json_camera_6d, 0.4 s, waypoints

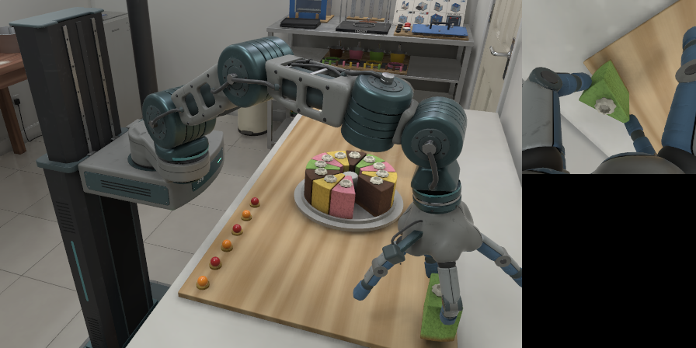R 266 174 663, 21 86 46, 11 -49 87, 71, tips 0 -44 157, 116 0 145, 0 45 157, -115 0 145. Base. Camera 574, 0 -87 -49
{"arm": {"position": [0.266, 0.174, 0.663], "rotation": [-0.972, 0.132, 0.195, 0.108, -0.486, 0.867], "gripper": 0.071, "thumb": [0.000, -0.044, 0.157], "index": [0.116, 0.000, 0.145], "middle": [0.000, 0.045, 0.157], "ring": [-0.115, 0.000, 0.145]}, "base": [0.000, 0.000, 0.000]}

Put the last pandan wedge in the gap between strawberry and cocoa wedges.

{"arm": {"position": [0.255, 0.084, 0.693], "rotation": [-0.978, 0.168, 0.126, 0.028, -0.491, 0.871], "gripper": 0.056, "thumb": [0.000, -0.043, 0.157], "index": [0.115, 0.000, 0.145], "middle": [0.000, 0.042, 0.157], "ring": [-0.115, 0.000, 0.145]}, "base": [0.000, 0.000, 0.000]}
